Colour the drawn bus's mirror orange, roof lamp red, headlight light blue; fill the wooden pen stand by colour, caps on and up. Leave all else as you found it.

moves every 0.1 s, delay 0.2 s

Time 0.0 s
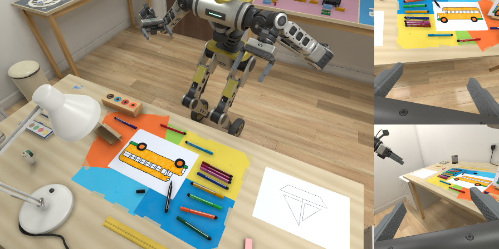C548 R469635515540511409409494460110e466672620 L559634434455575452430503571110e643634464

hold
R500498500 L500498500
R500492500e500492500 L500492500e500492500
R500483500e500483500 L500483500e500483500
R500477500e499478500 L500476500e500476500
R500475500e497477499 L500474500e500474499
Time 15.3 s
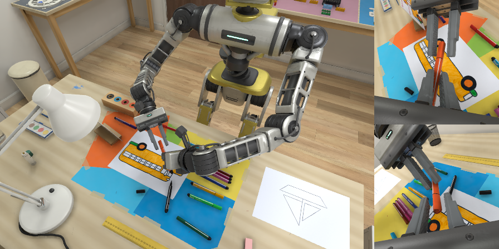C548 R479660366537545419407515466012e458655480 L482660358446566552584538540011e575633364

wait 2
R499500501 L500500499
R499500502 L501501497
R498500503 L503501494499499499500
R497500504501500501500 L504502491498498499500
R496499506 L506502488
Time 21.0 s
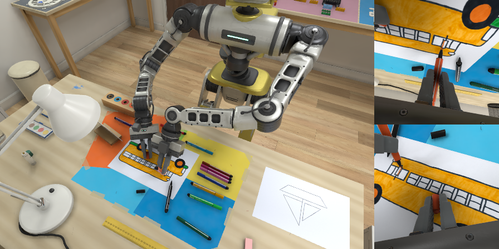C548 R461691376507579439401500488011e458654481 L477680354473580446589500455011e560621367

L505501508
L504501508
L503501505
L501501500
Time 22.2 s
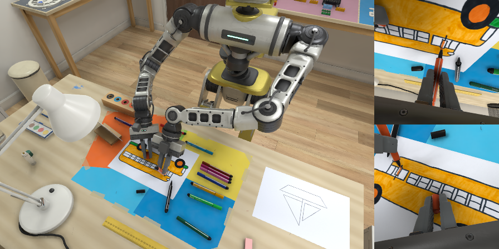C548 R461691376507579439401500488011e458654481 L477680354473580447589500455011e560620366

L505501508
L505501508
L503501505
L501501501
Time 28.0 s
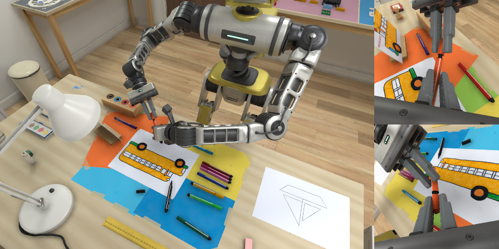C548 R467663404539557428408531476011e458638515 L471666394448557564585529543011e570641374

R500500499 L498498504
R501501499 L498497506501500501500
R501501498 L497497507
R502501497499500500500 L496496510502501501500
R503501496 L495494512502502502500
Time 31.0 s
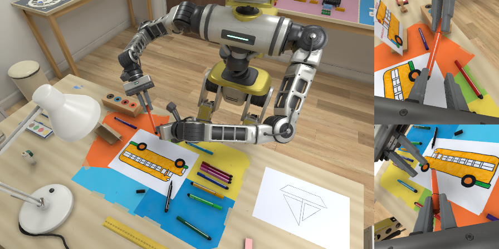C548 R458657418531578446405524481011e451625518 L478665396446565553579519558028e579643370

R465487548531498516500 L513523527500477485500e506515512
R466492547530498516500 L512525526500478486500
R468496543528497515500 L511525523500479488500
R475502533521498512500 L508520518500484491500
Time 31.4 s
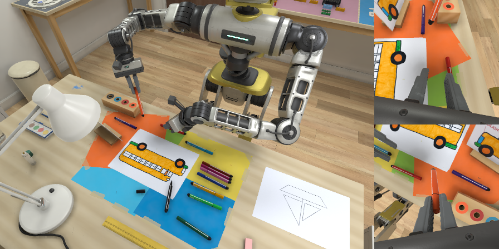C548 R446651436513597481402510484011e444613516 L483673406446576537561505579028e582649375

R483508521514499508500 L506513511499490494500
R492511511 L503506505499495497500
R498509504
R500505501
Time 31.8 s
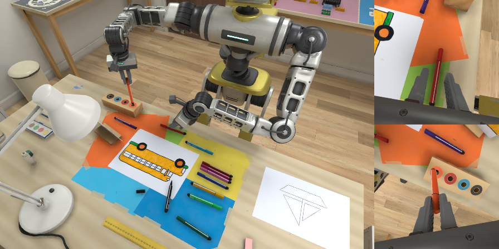C548 R436654448499600509401500483011e442610514 L486681412448582525543500590028e582652379

L500500500
hold
hold
R500505500
R500510501
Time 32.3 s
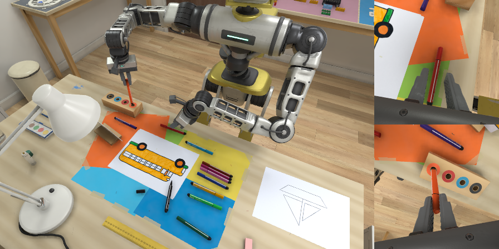C548 R436655448499600509401500483011e442610515 L486681413448582525543500590028e582652379

R500509501
R500505500
R500503501
R500501502501500500500
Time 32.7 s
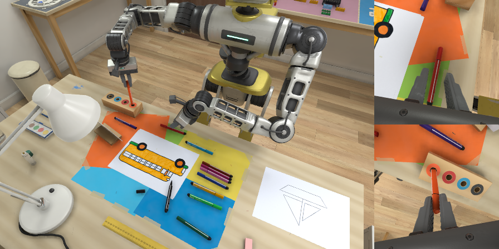C548 R436658449499600509401500483011e443611515 L486681413448582525543500590028e582652379

R501500497506500501500
R501500491512500502500
R502501487515500503500
R503501487515500503500
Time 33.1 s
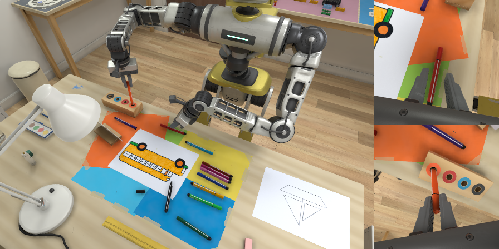C548 R437659448498599515401500483011e438604510 L486681413448582525543500590028e582652379

R502500492510500502500
hold
hold
hold
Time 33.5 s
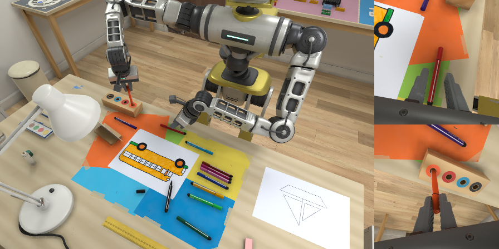C548 R437659443494594532401500483011e431590495 L486681412448582525543500590028e582652379

R500503499 L499506501500500500493
R500506500 L497513502
R500510500 L496520504
R500513500e499494495 L496523504
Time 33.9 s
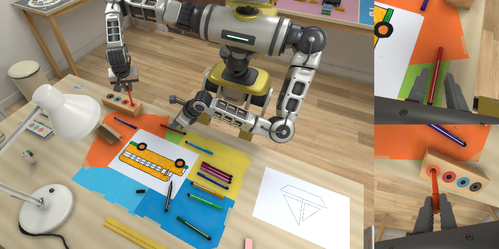C548 R437660444494595532401500483011e431590495 L486684413448582525543500590021e582653380

R500511500 L497518502
R500507500 L498511500
R500504500 L499505500
hold
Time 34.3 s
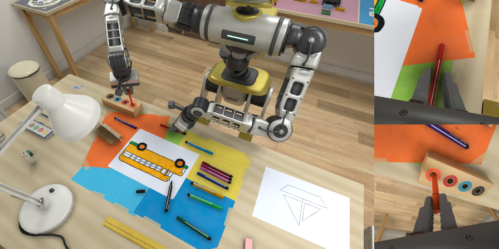C548 R437665444494595532401500483011e431588493 L484691414448582525543500590021e582654382

hold
R500500500500500500512 L500500500500499500479
hold
hold
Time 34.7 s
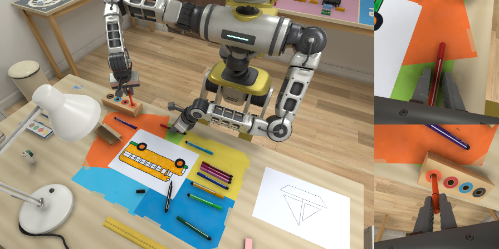C548 R437665443494595532401500483017e431588493 L484691414448582524543500590011e582654383

hold
R500499500
R500494500 L500495500
R500488499499500499500 L500489500500501500500
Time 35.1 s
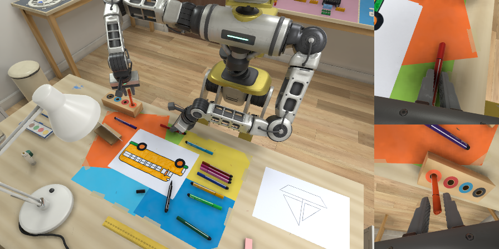C548 R437665444494595532401500483023e431588493 L484691414448582524543500590011e582655383

R502480497497500499500 L499481499500502501500
R505476494493500497509 L497474497500504502500
R510478487485501494500 L493470492499509504500
R514483480478501491500 L489468488498513507500
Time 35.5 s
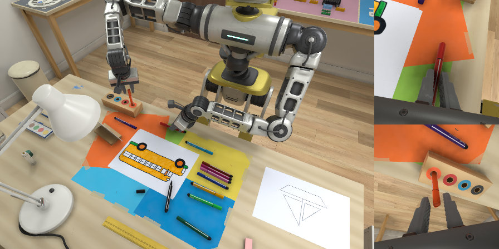C548 R438658443495596528401500483026e432591498 L484685414448582525545501590011e581652380

R518488475472501489500 L486467484498516509500
R521490471468501488500 L485467482498518509500
R521489470467501488500 L484468483498519509500e487482488
R521487471467501488500 L484468483498519510500e486483491
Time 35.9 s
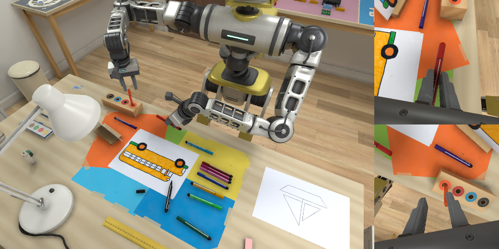C548 R444651433509599493402508483032e439610510 L479672408446577534561508579011e577644373

R521486472467501487500 L485468482498519510500e485482492
R520486472468501487500e535544513 L486468482497519510500
R519485473469502488500e536540507 L486469484497518510500
R518486476471501489500e537538503 L487471484498517509500
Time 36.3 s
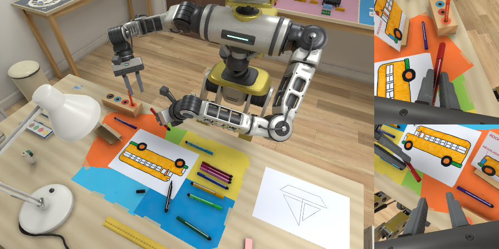C548 R453646421526581447404516478032e453630516 L472658400447570547579520558011e570636369

R514488482477501491500e531531499 L490478488498513507500
R509493488485501494500e521520498 L494486492499509504500
R504496494492500497500 L497493496499504502500
hold
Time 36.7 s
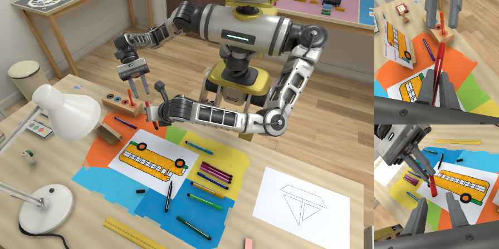C548 R460640412534551421406521473032e465643516 L467647395450566557587532539011e564629369

hold
L500501500500500500500
hold
R501501500500500500493
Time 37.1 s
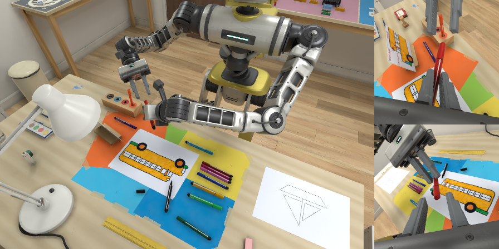C548 R460640411535547419406521472032e466644516 L467646394451565558587533537011e563629369

R502503496
R504505492
R506509486
R509511482
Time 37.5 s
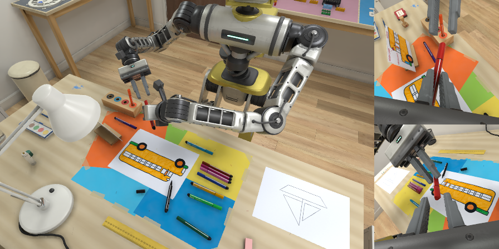C548 R461641409535547419406521472025e466644515 L467646394451565558587533537011e563629369

R507510483
R505507489
R503503495
hold
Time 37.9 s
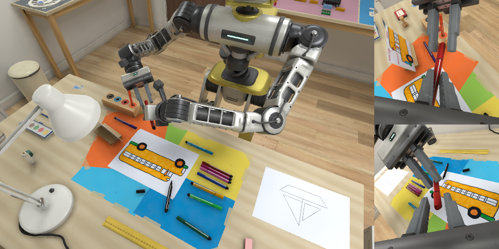C548 R464645403535547419406521472025e463645512 L467646394451565558587533537011e563629369

R500500500
R500500500499500500474
hold
hold
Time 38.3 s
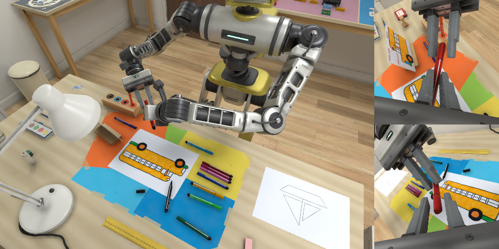C548 R465645402535546419406521472023e463645512 L467646394451565558587533537011e563629369

L500500499
hold
R500500501 L500500498
R499500502 L501501496
R498500503501500500500 L501501494499499499500
R498499504 L502502490498498499500
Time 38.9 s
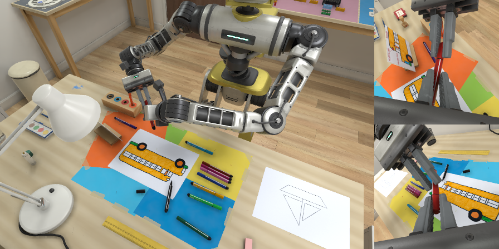C548 R465645402535546418406520472011e464645512 L467646394451565558587533536011e563629369

R497499506 L504503487
R497499507 L504502488
R498499505 L502501494
R499499505 L502501495501501500500
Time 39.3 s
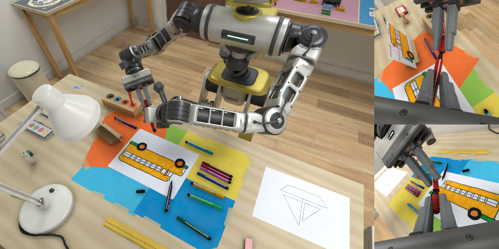C548 R464645403535547419406521472011e464645513 L468647391451567556587533537011e564628368

R499499504 L502500497
R499500503 L501500499501501501500
hold
hold
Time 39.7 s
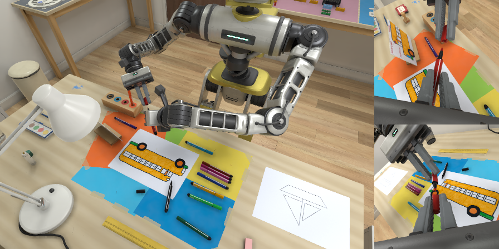C548 R463644406535547419406521472011e465645514 L469647389451566557587533537011e565628367

hold
R500504496501500501500 L502503496495501499500
R501510492502499502500 L504508490490503498500
R501517485504499504500 L506514483482506496500
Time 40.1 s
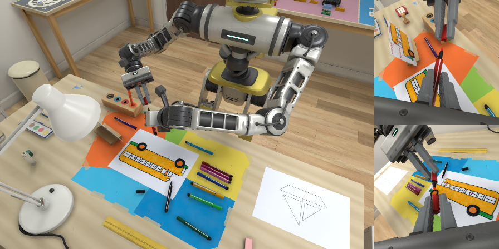C548 R463645405534547419406520472011e465645514 L469647388452567556587533535011e565628367

R501523479506499506500 L508519477475508495500
R500528476507500507500 L509520473470509494500
R501529476507500507500 L510521470468509494500
R501529475507499507500 L509520469468509494500
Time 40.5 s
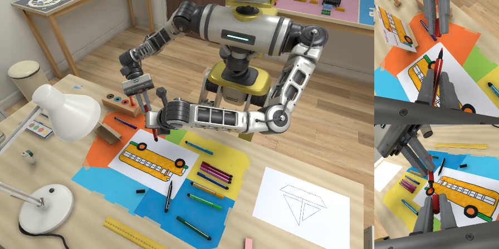C548 R464655397532556424405516472011e458644507 L472655379462586534592536513011e564622364

R501530475508499507500 L509520469468509494500
R501530475508499507500 L509519469468510494500
R501529475508499507500 L509518469468510495500
R501529475508499507500 L509517470469509495500e500498499
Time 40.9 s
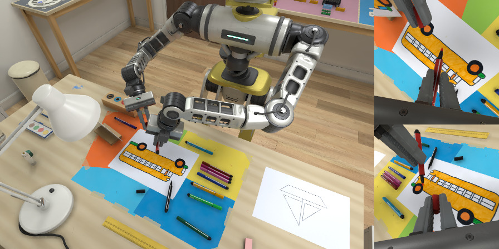C548 R464666387527566430404510472011e453647494 L476663367471596500595529488011e563616362

R501529476507500507500 L508517470469509494500
R501528479506500507500 L507517474473508494500
R501528483505499505500 L506516480478507496500
R500526489503499503500 L504517488486504498500
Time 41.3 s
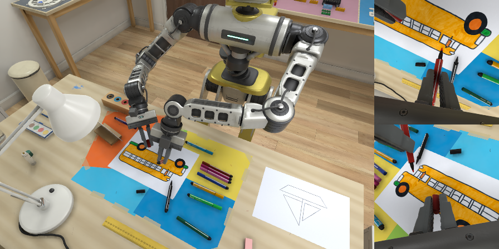C548 R464680376519577439404502472011e454651480 L479671353476587456593507463011e563615362

R500524495502500502500 L502516494493502499500
R500518500 L501512498
R501513502501500500500 L500507499499500500500
R501508501 L500503500
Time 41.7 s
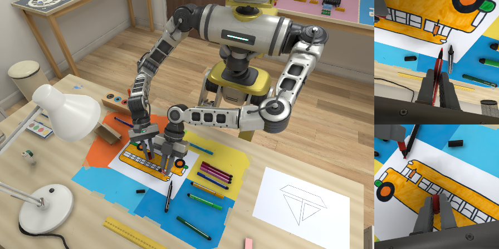C548 R464690372517580442404500471011e456654476 L481677349475580446591500459011e563617363

R501506501
R501507501
hold
hold
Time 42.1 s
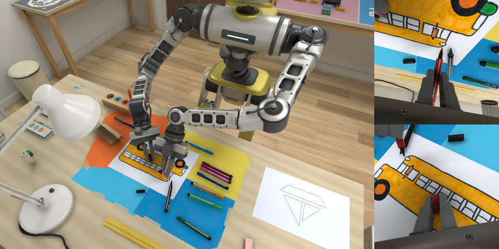C548 R464691373517579442404500471011e457654477 L481678350475580445591500459011e563618364

L500503499
L501505499
L501506499
L501506500
L500505500
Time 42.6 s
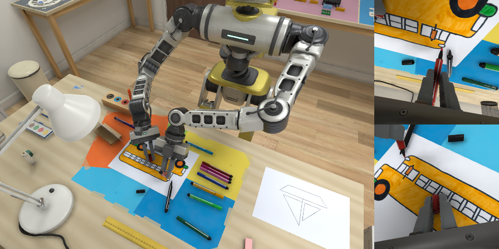C548 R464691373517579442404500471011e457654477 L481680349475580445591500459011e563618364

L500503500
hold
hold
hold
hold
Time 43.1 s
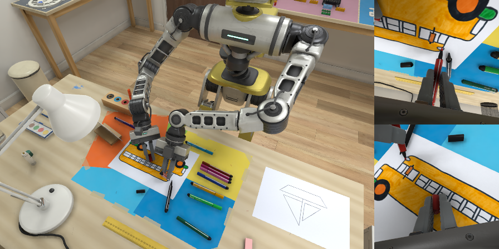C548 R464691373517579442404500471011e457654477 L481681350475580445591500459011e563619364

hold
L499502499
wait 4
L500503500
hold
hold
L502503500
L502503499
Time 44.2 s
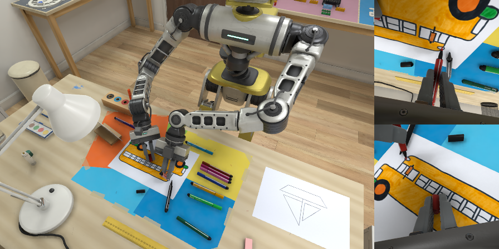C548 R464691373517579442404499471011e457654477 L481681349475580445591500459011e563619364

L497503500
L492503502
L493503503
L498503501
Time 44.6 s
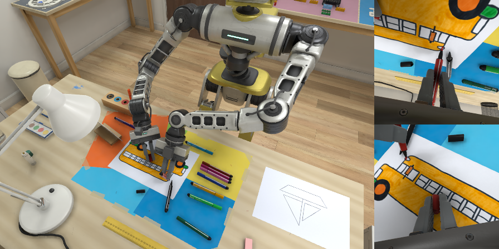C548 R464691373517579442404500471011e457654477 L480681349475580445591500459011e562619365

L504503498
L509503497
L507503497
L502503498
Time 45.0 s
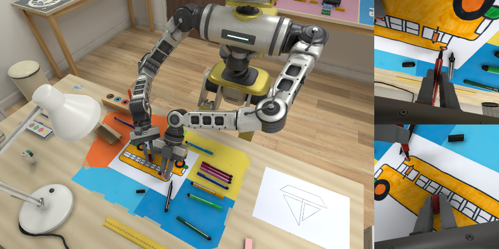C548 R464691373517579442404500471011e457654477 L481681349475580445591500459011e563619364

L495503501
L492503503
L494503502
hold
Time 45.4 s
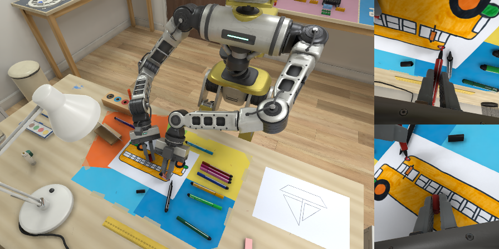C548 R464691373517579442404499471011e457654477 L480681349475580445591500459011e562619365

L504503498
L508503497
L506503497
hold
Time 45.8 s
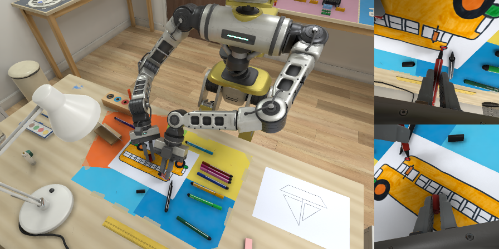C548 R464691373517579442404500471011e457654477 L481681349475580445591500459011e563619364

L497503501
L494503502
L495501502
L498499501
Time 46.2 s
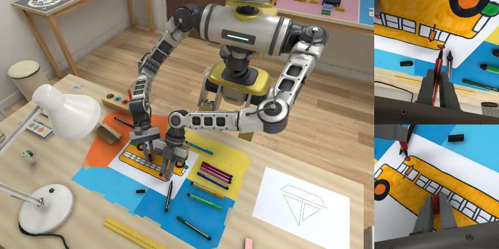C548 R464691373517579442404500471011e457654477 L480681349475580445591500459011e562619364

L501496500
L502493499
L502495499
hold
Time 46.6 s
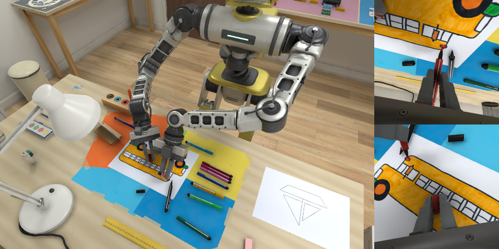C548 R464691373517579442404500471011e457654477 L480679349475580445591500459011e562618364

hold
L499504501
L498508503
L498507502
L499504500
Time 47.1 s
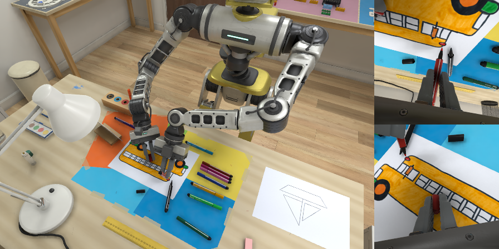C548 R464691373517579442404500471011e457654477 L480680350475580445591500459011e562618364

L500503500
L500503500
L501503499
L503503499
